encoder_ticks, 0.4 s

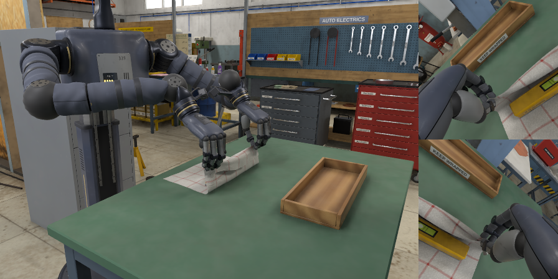R joints 73 16 -79 86 -140 71 -123, 624 25 934, 6 1 -100, 97 25 6, 0, tips 16 43 122, 21 55 125, 4 53 124, -13 50 122, -27 53 109. L joints 41 44 -40 113 29 -87 52, 569 242 931, 6 1 -100, -99 -16 -6, 0, tips 16 -44 122, 21 -56 125, 5 -56 124, -12 -53 122, -28 -55 110. Torso joints 691. Base. Camera 1229 -480 1227, -74 61 -28, 63 77 0
2882,2229,1149,3026,457,2861,654,0,16,43,122,21,55,125,4,53,124,-13,50,122,-27,53,109,2519,2548,1589,3329,2379,1055,2637,0,16,-44,122,21,-56,125,5,-56,124,-12,-53,122,-28,-55,110,691,0,0,2048

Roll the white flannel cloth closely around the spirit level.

2845,2287,1123,3166,410,2900,733,0,17,53,118,21,47,122,4,52,123,-13,50,122,-27,53,109,2444,2576,1584,3434,2340,1034,2700,0,17,-52,119,20,-50,122,5,-55,123,-12,-53,122,-28,-55,110,691,0,0,2048
